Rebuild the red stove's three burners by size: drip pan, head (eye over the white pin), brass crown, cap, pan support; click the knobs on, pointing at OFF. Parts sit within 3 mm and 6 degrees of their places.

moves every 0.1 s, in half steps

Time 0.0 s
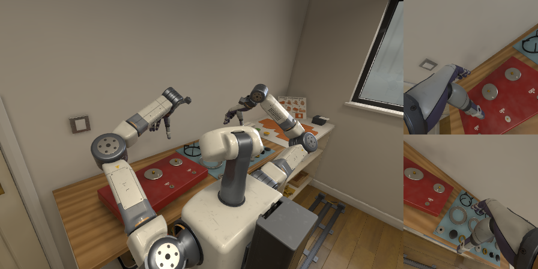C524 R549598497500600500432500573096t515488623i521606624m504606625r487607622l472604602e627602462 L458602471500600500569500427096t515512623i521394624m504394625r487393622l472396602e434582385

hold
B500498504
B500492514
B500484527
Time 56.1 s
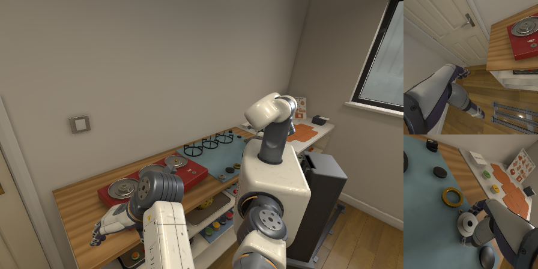C524 R624682613500600500525500597064t515507625i524585626m506585626r490540566l479539560e624603513 L460615338500600500598500478096t515512623i521394624m504394625r487393622l472396602e511599260

Rt501525497i499489499m500488497r500500497l500500498
Rt503541491i498480497m499481495
Rt504544489i498478497m499479495l501500497
Rt503541490i498477497m500478495r500500497
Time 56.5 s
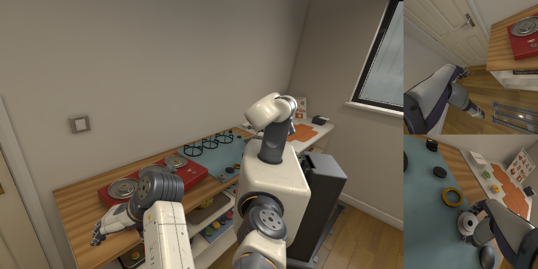C524 R624682613500600500525500597059t515510625i523584625m505584625r490540563l479539557e624603513 L460615338500600500598500478096t515512623i521394624m504394625r487393622l472396602e511599260

Rt502533494i499482498m500482497l501501498
Rt501524496i499486499m501487498r500500497l501500498
Rt500517498i499490499m500490499r500500497l500500498
Rt500513499i499493500m500492499l500500498
Rt500510500i499494500m500494500r500500497l500500498
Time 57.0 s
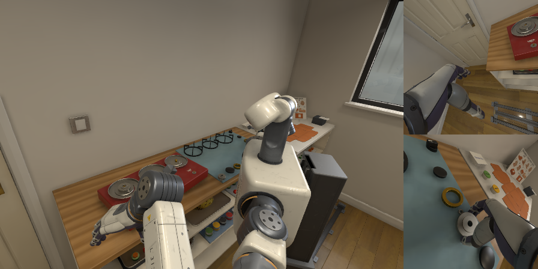C524 R624682613500600500525500597060t515508624i524584625m506583625r491540559l479540554e624603513 L460615338500600500598500478096t515512623i521394624m504394625r487393622l472396602e511599260

R500496500t500507500i500496500m500496500r499501498l500501498
R499478498t500507500i500497500
R496456495500496500500t500512499i500495500m500494499r499502500l500501500
R482432484500490500500t501521498i499491499m500490498
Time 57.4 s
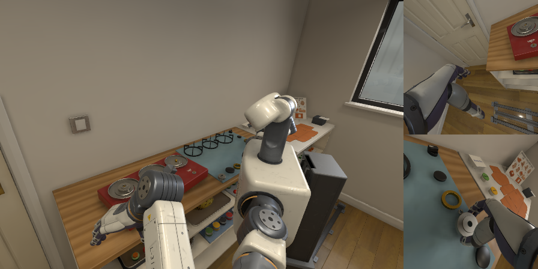C524 R623676613500600500523500597061t515508625i524584626m506583626r490541558l478541553e625600512 L460615338500600500598500478096t515512623i521394624m504394625r487393622l472396602e511599260

R465418472501482502500t501530496i499486499m500486497r500502500
R445432457500472500500t501527496r500501499l500500499
R434458448500464500500t501523497i499488499m500488498r500501498
R425478444498460501500t501519498i499490499m500490498l500501498
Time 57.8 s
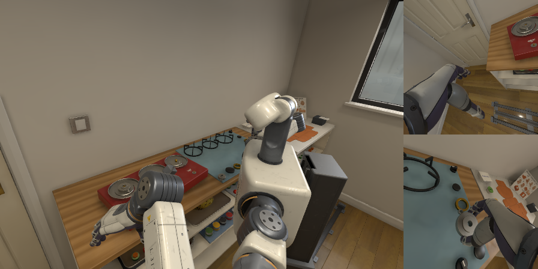C524 R611664603501600500502500600060t515509624i524583626m506583625r490542557l478541552e632591504 L460615338500600500598500478096t515512623i521394624m504394625r487393622l472396602e511599260

R424490443498460501500t501516499i499492500m500492499
R424496443498460501500t501512500i499494500m501493499
R425496444498460501500t501510500i499495500m501495499
R424496443500460503500t501512500m500494499
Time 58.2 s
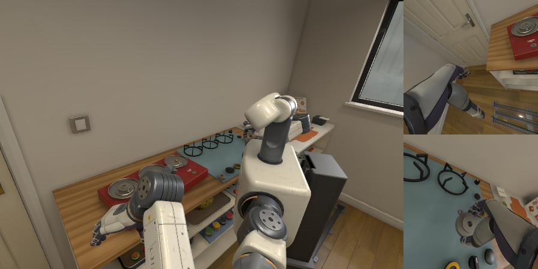C524 R595663592501600500473500596061t515508625i524584626m506583626r490543556l478542551e636590498 L460615338500600500598500478096t515512623i521394624m504394625r487393622l472396602e511599260

R424496443501462502500t501517498i499492499m500492498
R426496441500462500500t501524497i498489499m500489498
R425494444498460501500t502526497i498488499m500488498
R425494444498460501500t501523498i499489499m500489498
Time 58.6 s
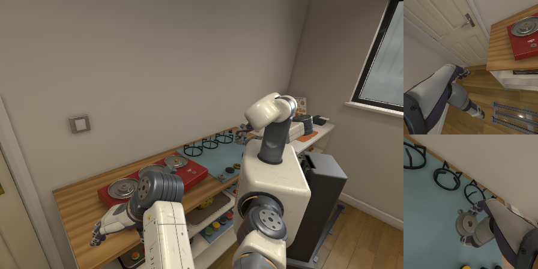C524 R579662580500600500446500584060t515509624i524583625m506583625r490543556l478542551e638591495 L460615338500600500598500478096t515512623i521394624m504394625r487393622l472396602e511599260

R425494444498460501500t501518498i499491499m500491498
R427496443498462501500t501514499i499493500m500493499
R427494443500462500500t500512499i499494500m500494499
R425494444500462500500t500511500i499495500
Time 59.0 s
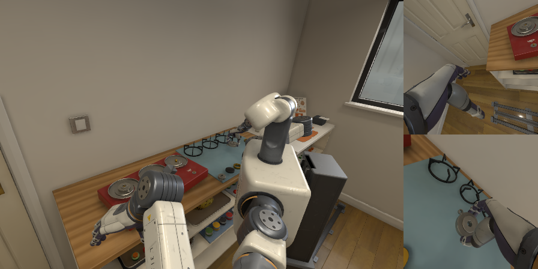C524 R564661568500600501425500566060t515508624i524584626m506583625r490543556l478542551e638592496 L460615338500600500598500478096t515512623i521394624m504394625r487393622l472396602e511599260

R424494443500460500500
R424496443498460501500t500514499i499493499
R425496444498460501500t501518498i499491499m500492498
R425494444498462501500t501524497i499489499m500489498e480518529
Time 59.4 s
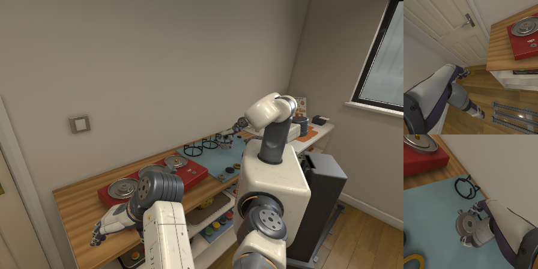C524 R548660556500600500409500542060t515508624i524583625m506583625r490543556l478542551e636595500 L460615338500600500598500478096t515512623i521394624m504394625r487393622l472396602e511599260

R427494443500462500500t501522498e478520530
R427494443500462500500t501518499i499491500m501491499
R424494443500460500500t500514499i499493500m501493499
R427496446500460500500t500511500i499495500m501494499
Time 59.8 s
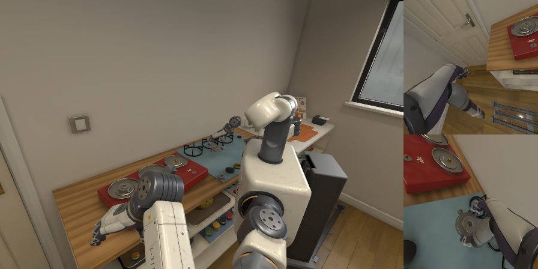C524 R532659544500600501401500514060t515508624i524584626m506583625r490543556l478542551e630598507 L460615338500600500598500478096t515512623i521394624m504394625r487393622l472396602e511599260

R425494444498462501500t500510500m500495499
R426494441498462501500t500512500i499494500m500494499
R427494443500462500500t501517499i499492500m500492499
R425494444500460500500t501524497i499489499m500489498
